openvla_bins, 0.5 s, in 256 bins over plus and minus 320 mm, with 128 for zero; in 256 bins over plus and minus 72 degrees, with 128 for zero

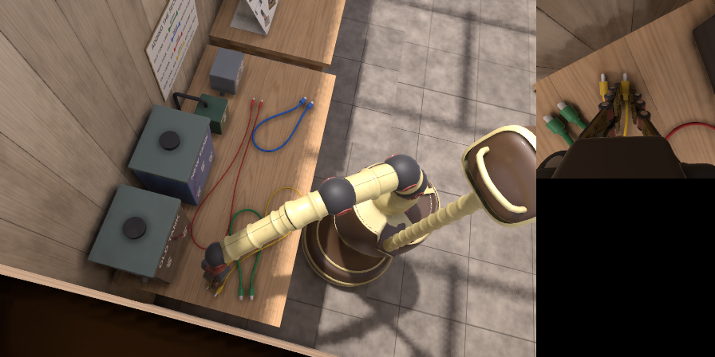R -208 385 1374, -18 52 84, -79 -58 19, 13. Base. Camera 1454, 5 -36 -93

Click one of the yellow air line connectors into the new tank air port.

132 99 109 121 128 149 0 128 128 128
